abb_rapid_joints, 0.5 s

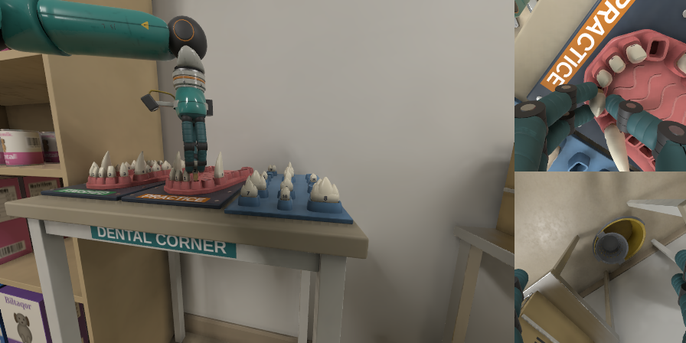R joints 142 58 -79 102 121 -98 -13, 433 -72 196, 0 0 -100, 0 100 0, 126, tips 0 -75 146, 12 74 147, -12 74 147. L joints 131 128 -96 134 -77 91 103, 316 419 51, 1 2 -100, 32 95 2, 7, tips 0 12 146, 12 -10 147, -12 -12 147. Torso joints 378. Base. Head 46 8. Camera 159 66 88, 69 71 -14, 72 -70 0
T_ROB_R: MoveAbsJ [142.3,58.2,-78.6,101.6,120.9,-97.7,-13.1], vmax, fine, tool0;
T_ROB_R: g_MoveTo 126.1;
T_ROB_R: Set_thumb [0.0,-74.9,145.6];
T_ROB_R: Set_index [11.5,73.6,146.7];
T_ROB_R: Set_middle [-11.5,73.6,146.7];
T_ROB_L: MoveAbsJ [130.8,128.3,-96.4,133.8,-76.8,90.9,103.4], vmax, fine, tool0;
T_ROB_L: g_MoveTo 6.7;
T_ROB_L: Set_thumb [0.0,12.5,145.8];
T_ROB_L: Set_index [11.5,-10.5,147.3];
T_ROB_L: Set_middle [-11.5,-12.1,146.9];
Set_torso [377.5];
Set_base [0.0,0.0,0.0];
Set_head [45.8,8.3];

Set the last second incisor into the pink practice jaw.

T_ROB_R: MoveAbsJ [142.1,58.3,-78.6,101.7,120.8,-97.6,-13.2], vmax, fine, tool0;
T_ROB_L: MoveAbsJ [132.0,128.4,-100.9,134.6,-79.6,88.7,103.8], vmax, fine, tool0;
T_ROB_L: g_MoveTo 0.0;
T_ROB_L: Set_thumb [0.0,8.2,144.8];
T_ROB_L: Set_index [11.5,-6.9,146.2];
T_ROB_L: Set_middle [-11.5,-8.7,145.8];
Set_torso [378.6];
Set_base [0.0,0.1,0.0];
